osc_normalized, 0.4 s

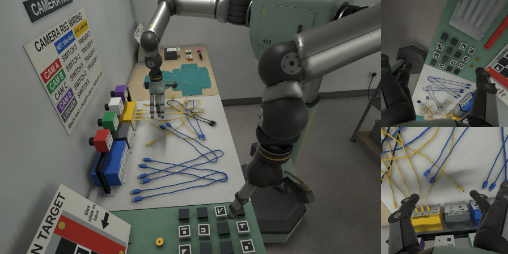R 440 -406 185, 0 0 -100, 70 71 0, 105, tips 0 -63 146, 23 103 129, 0 60 147, -23 102 129. L 645 279 335, 1 0 -100, 94 -33 1, 126, tips 0 76 145, 23 -102 129, 0 -74 147, -23 -102 129. Base. Camera 948 408 791, -51 -60 -62, -73 68 -5

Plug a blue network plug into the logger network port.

[-0.213, -0.156, -0.424, 0.001, -0.007, -0.415, -0.25, 0.000, 0.048, 0.001, 0.000, 0.000, 0.000, 0.000, -0.087, -0.002, 0.000, 0.000, 0.000, 0.000, 0.000, 0.000, 0.000, 0.000, 0.000, -1.00, 0.000, 0.000, 0.000, 0.000, 0.000, 0.000, 0.000, 0.000, 0.000, 0.000, 0.000, 0.000, 0.000, 0.000, 0.000]
